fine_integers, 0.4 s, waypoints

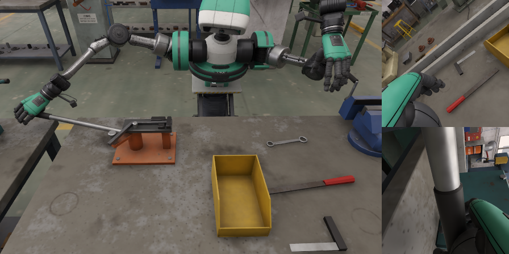R 419 -870 53, -6 -70 -71, 97 -22 14, 24, tips 15 26 124, 21 65 125, 4 64 125, -12 65 122, -28 67 109. L 564 267 327, 1 0 -100, -100 -1 -1, 96, tips 15 12 123, 21 -106 124, 4 -106 125, -13 -107 122, -28 -104 102. Camera 1270 -164 707, -77 1 -64, 1 100 0
41865,-87025,5345,19745,14879,-6790,2385,1453,2564,12437,2118,6460,12536,419,6438,12540,-1240,6495,12169,-2795,6718,10925,56441,26703,32731,-22269,22118,-123,9600,1508,1199,12309,2107,-10565,12424,400,-10619,12530,-1251,-10690,12154,-2811,-10440,10220

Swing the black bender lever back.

43625,-86848,5345,19993,14619,-7271,976,1814,5350,11730,2122,6480,12541,422,6447,12527,-1237,6503,12166,-2790,6729,10924,56426,26664,32731,-22218,22216,0,9600,1508,1199,12309,2107,-10565,12424,399,-10619,12530,-1251,-10690,12154,-2812,-10440,10220
